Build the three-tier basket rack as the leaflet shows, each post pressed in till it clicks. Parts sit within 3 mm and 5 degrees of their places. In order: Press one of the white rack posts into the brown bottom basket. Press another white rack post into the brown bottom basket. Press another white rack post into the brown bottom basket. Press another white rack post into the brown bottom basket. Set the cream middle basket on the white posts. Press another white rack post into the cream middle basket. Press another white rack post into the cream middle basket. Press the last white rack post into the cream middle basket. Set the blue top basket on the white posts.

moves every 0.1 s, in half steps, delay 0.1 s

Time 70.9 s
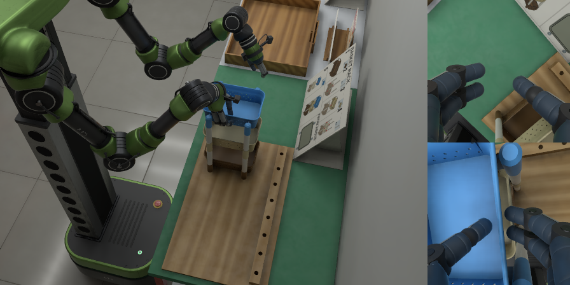C555 R513823503536593505474515405015t500483645i512515646m488516646e423830474 L542834566526595514547500412029t500524646i512478646m488477646e449831574

R495446488t500483500i500517500m500517500
R491424471497502500500t500486500
R487422448496504501500m500509500
R478442419495506504500
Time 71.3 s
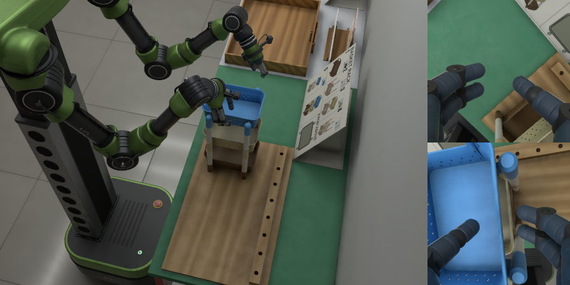C555 R512816501536593504474514405044t500469645i512530647m488530647e427828474 L542834566526595514547500412029t500524646i512478646m488477646e449831574

R473470397494508505500
R468496388492508506500
R469510392491508505500
R472518411
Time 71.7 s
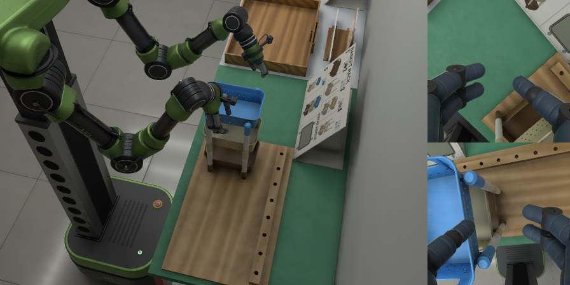C555 R509809486534594500470511405050t500466645i512533647m488533647e431826468 L542834566526595514547500412029t500524646i512478646m488477646e449831574

R477522433495504504500
R485516460
R493506482498500501500
R496502495
